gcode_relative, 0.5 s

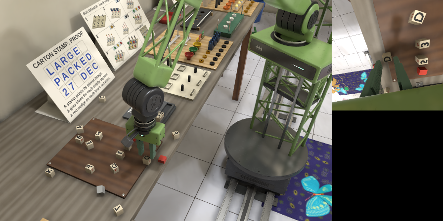R 910 99 860, 0 1 -100, 50 -87 -1, 30. Base. Camera 1262 670 1611, -46 -61 -64, -80 60 0

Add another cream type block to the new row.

G91 G1 X0.4 Y0.1 Z-18.0 A0.0 B0.0 C-0.5 S30.0
